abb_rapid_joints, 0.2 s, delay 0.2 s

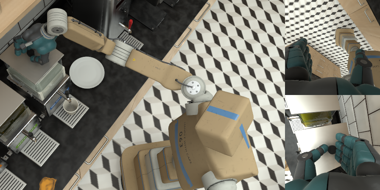R joints 69 50 61 39 -107 53, 707 -494 476, 49 -3 -87, 47 -83 29, 23, tips 0 -28 179, 43 21 184, 14 21 183, -14 21 184, -43 21 183. L joints 26 141 120 -33 89 -64, 281 337 524, 0 0 -100, 0 -100 0, 156, tips 0 97 180, 43 -93 183, 14 -93 183, -14 -93 183, -43 -93 183. Torso joints 653. Camera 557 194 1769, -21 -32 -93, -97 18 16
T_ROB_R: MoveAbsJ [69.4,50.3,60.8,39.0,-106.7,52.7], vmax, fine, tool0;
T_ROB_R: g_MoveTo 23.3;
T_ROB_R: Set_thumb [0.0,-28.4,179.3];
T_ROB_R: Set_index [42.7,20.7,183.5];
T_ROB_R: Set_middle [14.2,20.7,183.5];
T_ROB_R: Set_ring [-14.2,20.8,183.5];
T_ROB_R: Set_little [-42.7,20.7,183.5];
T_ROB_L: MoveAbsJ [25.9,141.4,120.2,-33.2,89.5,-64.3], vmax, fine, tool0;
T_ROB_L: g_MoveTo 156.4;
T_ROB_L: Set_thumb [0.0,96.6,180.2];
T_ROB_L: Set_index [42.7,-93.4,183.4];
T_ROB_L: Set_middle [14.2,-93.4,183.4];
T_ROB_L: Set_ring [-14.2,-93.4,183.4];
T_ROB_L: Set_little [-42.7,-93.4,183.4];
Set_torso [653.0];

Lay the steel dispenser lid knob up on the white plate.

T_ROB_R: MoveAbsJ [68.9,51.4,62.3,40.2,-107.7,53.1], vmax, fine, tool0;
T_ROB_R: g_MoveTo 8.8;
T_ROB_R: Set_thumb [0.0,-13.3,174.3];
T_ROB_R: Set_index [42.7,13.3,181.2];
T_ROB_R: Set_middle [14.2,13.3,181.2];
T_ROB_R: Set_ring [-14.2,13.8,181.4];
T_ROB_R: Set_little [-42.7,13.3,181.2];
T_ROB_L: MoveAbsJ [26.0,141.3,120.3,-33.2,89.5,-64.2], vmax, fine, tool0;
